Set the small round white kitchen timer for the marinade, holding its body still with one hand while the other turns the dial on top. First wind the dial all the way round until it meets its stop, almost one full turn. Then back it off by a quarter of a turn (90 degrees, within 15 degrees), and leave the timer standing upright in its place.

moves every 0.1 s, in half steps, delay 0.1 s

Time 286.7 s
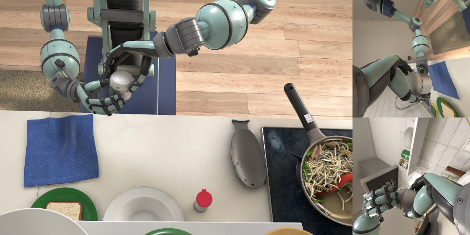C564 R476719381592463513500468405055t514513624i521583625m504583625r488577622e413761477 L480711384453559434578492438066t515494624i522413626m505413626r488418622e573704453

L490502510509440520500t500511500i499489500m500489500r500487500
R496500504t505535492 L489500511507446518500i499491500m499490500r500490500e513512513
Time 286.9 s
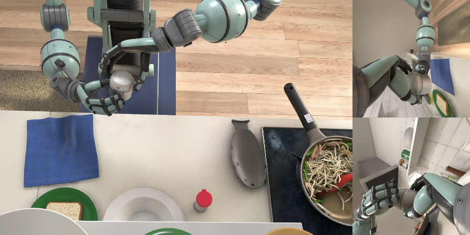C564 R476719381592463513500468405055t514513624i521583625m504583625r488577622e413761477 L480711384465558427590500457080t515501624i521406626m505406626r488409622e578703456

L490500510507448518500t500503500m499495500e497534506
L490502507507448518500i500500499m500499500e484542499
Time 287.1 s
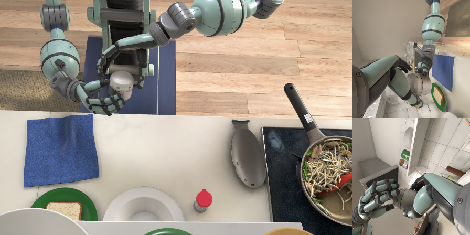C564 R476719381592463513500468405055t514513624i521583625m504583625r488577622e413761477 L480711385476558422597508476091t515506624i521400626m504400626r488402622e580704458

L489502506507446518500t500499500i500502500m500502500e472544492
L489500506507444518500e460546486
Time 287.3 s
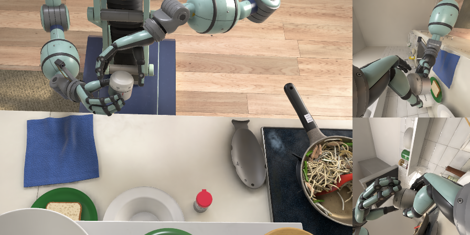C564 R476719381592463513500468405055t515513624i521583625m504583625r488577622e413761477 L480711385488559420599515496091t515506624i521401625m504400626r488401622e578708458

L489500503509436520500
L489500500510426521500
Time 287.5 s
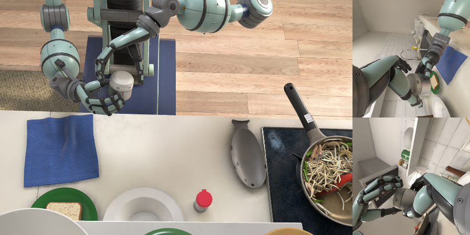C564 R476719381592463513500468405055t515513624i521583625m504583625r488577622e413761477 L480711385501561421596522519089t515505624i521401625m504401626r488401622e574713456

L487498499510422521500
L486498497510420524500
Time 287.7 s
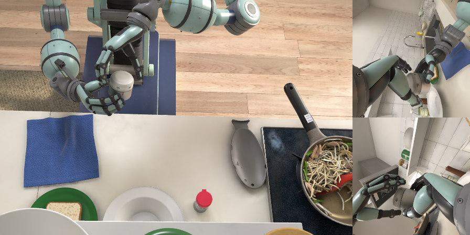C564 R476719381592463513500468405055t515513624i521583625m504583625r488577622e413761477 L480711384518565426584529545089t515505624i521401626m504401626r488401622e565718453

L489500497510426521500
L491500497510434518500e419486471
